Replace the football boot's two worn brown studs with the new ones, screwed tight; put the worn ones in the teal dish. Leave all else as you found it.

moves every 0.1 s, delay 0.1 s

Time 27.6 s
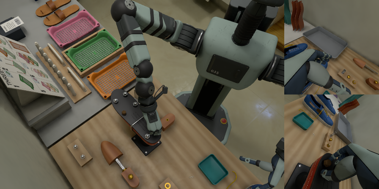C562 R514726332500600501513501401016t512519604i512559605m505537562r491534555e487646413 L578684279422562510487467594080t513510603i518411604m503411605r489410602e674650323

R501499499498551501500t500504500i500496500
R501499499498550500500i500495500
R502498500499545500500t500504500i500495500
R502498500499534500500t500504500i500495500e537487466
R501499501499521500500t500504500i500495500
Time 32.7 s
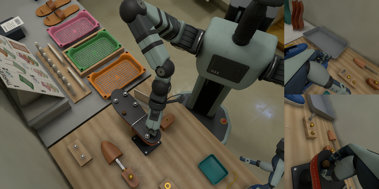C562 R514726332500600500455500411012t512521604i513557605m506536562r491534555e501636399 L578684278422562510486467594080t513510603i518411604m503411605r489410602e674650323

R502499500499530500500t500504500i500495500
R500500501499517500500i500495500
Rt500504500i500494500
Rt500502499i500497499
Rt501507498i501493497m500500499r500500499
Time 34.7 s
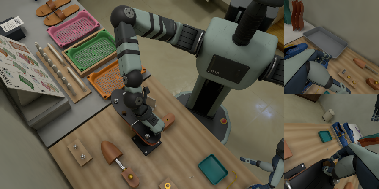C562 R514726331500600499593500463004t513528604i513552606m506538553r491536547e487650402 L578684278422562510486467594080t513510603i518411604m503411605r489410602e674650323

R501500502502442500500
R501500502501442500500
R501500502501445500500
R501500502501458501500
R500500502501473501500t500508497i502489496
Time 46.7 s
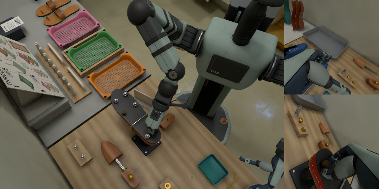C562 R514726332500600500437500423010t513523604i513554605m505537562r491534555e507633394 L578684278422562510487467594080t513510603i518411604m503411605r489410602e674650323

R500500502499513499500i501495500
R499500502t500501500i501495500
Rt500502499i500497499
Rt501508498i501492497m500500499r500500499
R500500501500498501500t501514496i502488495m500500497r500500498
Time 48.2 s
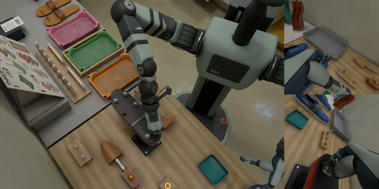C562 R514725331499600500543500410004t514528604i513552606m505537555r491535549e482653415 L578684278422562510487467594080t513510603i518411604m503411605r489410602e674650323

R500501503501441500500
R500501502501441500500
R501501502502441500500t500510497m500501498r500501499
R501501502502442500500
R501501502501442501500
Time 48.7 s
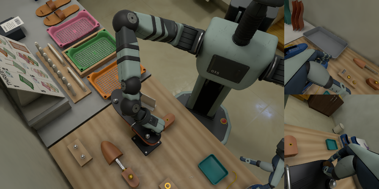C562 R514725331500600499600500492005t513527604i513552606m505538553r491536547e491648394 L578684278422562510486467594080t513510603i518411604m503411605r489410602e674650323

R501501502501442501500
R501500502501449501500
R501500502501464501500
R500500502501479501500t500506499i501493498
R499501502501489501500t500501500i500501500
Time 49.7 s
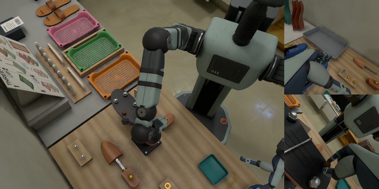C562 R514726332500600500574500568008t513525604i513553606m505538552r491536547e510644377 L578684278422562510487467594080t513510603i518411604m503411605r489410602e674650323

R499499502500542500500t500493500i500507500m500500502r500499504e461506531
R498499502500554500500i500505500m500499504r500497505
R498499502499558499500t500498500m500499505r500498506
R499499502499558500500m500500505r500499504
R500499502499558500500t500501500m500500503r500500503
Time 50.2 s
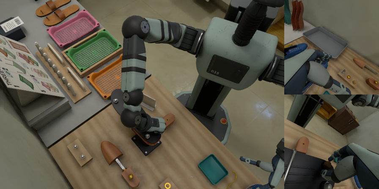C562 R514726332500600500600500491017t513518604i513559606m505537557r491534552e490647399 L578684278422562510487467594080t513510603i518411604m503411605r489410602e674650323

R500499501499558500500m500501503r500500502
R500500500499558500500m500500502e487507536
R500500500499558500500m500500502r500500501
R499499501499559500500
R500498500499557500500m500500501
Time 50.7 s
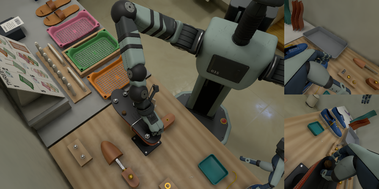C562 R514726332500600500543500410017t513519604i513559606m505537561r491534555e485648416 L578684279422562510487467594080t513510603i518411604m503411605r489410602e674650323

R501498500499554501500e518481478
R501498499499551501500t500502500i500497500m500499502e525480465
R501499499498550500500t500504500i500494500m500499501
R501499499498549500500t500504500
R502498500499540500500t500504500i500494499
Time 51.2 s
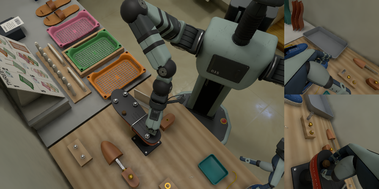C562 R514726332500600501460501408013t513521604i513557606m505537562r491534555e496638404 L578684278422562510486467594080t513510603i518411604m503411605r489410602e674650323

R502498501499528500500t500504500i500494500
R500500502499515500500i500495500
Rt500503500i500501500
R499500502500501499500t500501500i501496499
Rt500507498i501491497m500500499r500500499
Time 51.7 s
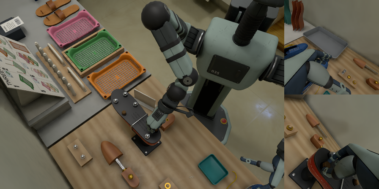C562 R514726332500600500425500434007t513525604i513552606m505536562r491534555e511632392 L578684278422562510487467594080t513510603i518411604m503411605r489410602e674650323

Rt501511496i502485495m500500497r500500497
R500500501500499500500t501514496i502484495
R500500501500493500500m500500497
R500499502500484500500m500500497r500500498e480507512
R499500502501470500500r500500498
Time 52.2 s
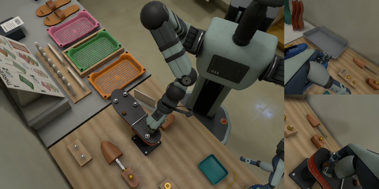C562 R514726332500600500429500429005t513526604i513550606m505537559r491534552e507633394 L579684278422562510487467594080t513510603i518411604m503411605r489410602e674650323

R499501502501457500500i503485494m500500497r500500498
R499501502501451500500
R499501503501449500500m500500498r500501498
R499501503501448500500m500500498
R500501503501445500500e475532518
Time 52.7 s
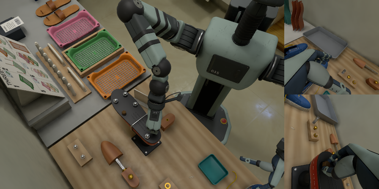C562 R514725331500600500500500400004t514527604i514551606m505537555r491534550e486648414 L578684278422562510487467594080t513510603i518411604m503411605r489410602e674650323

R500501502501443500500t500511496m500501498r500501498
R500501503501441500500
R500501503501441500500
R501501503502441500500
R501501503502441500500
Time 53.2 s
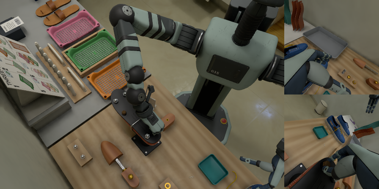C562 R514725331500600499585500448004t513528604i514552606m505538553r491536547e485651406 L578684278422562510486467594080t513510603i518411604m503411605r489410602e674650323

R501500503502441500500
R501500502501442500500
R501500502501442500500
R501500502501447501500
R501500501501461501500
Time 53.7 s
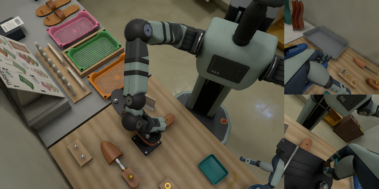C562 R514725332501600499588500547005t512526604i514551606m505538553r491536547e505644380 L578684278422562510487467594080t513510603i518411604m503411605r489410602e674650323

R500499501501476501500
R499498502
R499497502500497500500t502513496r500501499
hold
hold
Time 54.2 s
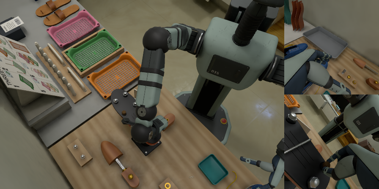C562 R514725332500600500570500571005t513526604i514550606m505538553r491536547e512643376 L578684278422562510487467594080t513510603i518411604m503411605r489410602e674650323

hold
R500498501
R500496501
hold
hold
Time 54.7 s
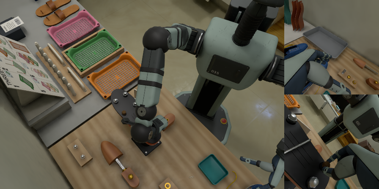C562 R514724332500600500570500571005t513526604i514550606m505538553r491537546e512643376 L578684278422562510487467594080t513510603i518411604m503411605r489410602e674650323

Rt503513496
hold
R501498501
R504490500
R509482498499501500500
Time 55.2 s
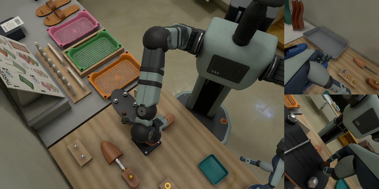C562 R515723332500600500570500571005t514526604i514550606m505538553r491537546e513642376 L578684278422562510487467594080t513510603i518411604m503411605r489410602e674650323

R521480492498505500500
R534483486496510499500
R546489480494515497500
R554495476492519496500
R557499475491522495500
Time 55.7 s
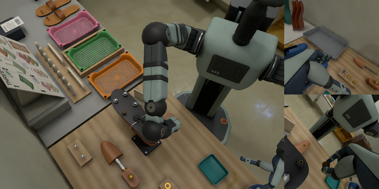C562 R528716325501600495579502562005t514526604i514550606m505538553r491537546e511641379 L578684278422562510487467594080t513510603i518411604m503411605r489410602e674650323

R557503475490525494500
R553518478489526492500e487517494
R547534480489526491500
R541546482490526489500
R537551484490525489500
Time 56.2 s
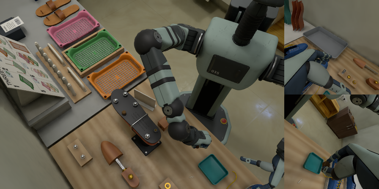C562 R558724310506597475598499518005t514526604i514550605m505538553r491537546e504652375 L579684278422562510487467594080t513510603i518411604m503411605r489410602e674650323

R535554486491522489500
R533553487492519490500
R527549490493515492500
R521543493495511494500e505540481
R513534496497507496500e503534487
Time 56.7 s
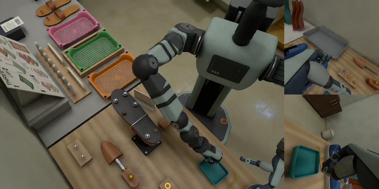C562 R575750302511591460597482485005t514526604i514550605m505538553r491537546e504672364 L578684278422562510487467594080t513510603i518411604m503411605r489410602e674650323

R507524499498504498500e502525492
R502513501
hold
R500500501
hold
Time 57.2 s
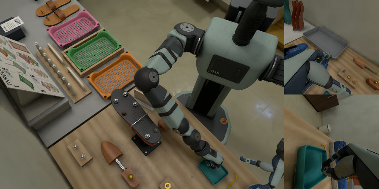C562 R577758301511590458596479480005t514526604i514550605m505538553r491537546e504678362 L578684278422562510487467594080t513510603i518411604m503411605r489410602e674650323

hold
R499502503
R499504504
R499505504
R499504504
R499504504
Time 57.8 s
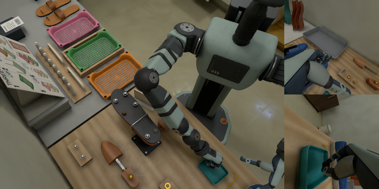C562 R577760302511590458596479480005t514526604i514550605m505538553r491537546e504679361 L578684278422562510487467594080t513510603i518411604m503411605r489410602e674650323

R499505504
R499505503
R499505503
R499505503
R499505503
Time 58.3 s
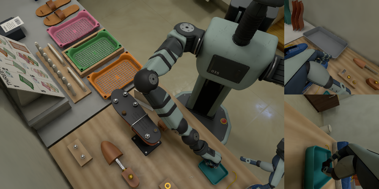C562 R577763303511590458596479480005t514526604i514550605m505538553r491537546e504681361 L578684278422562510487467594080t513510603i518411604m503411605r489410602e674650323

R499505503
R499505503
R499505503
R499505503
R499505502
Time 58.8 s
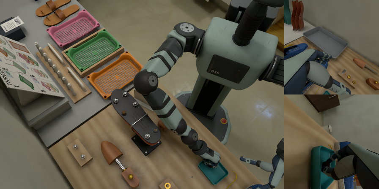C562 R577766304511590458596479480005t514526604i514550605m505538553r491537546e504683361 L578684278422562510487467594080t513510603i518411604m503411605r489410602e674650323

R500506501
R500506501
R500499501
R499499501
hold
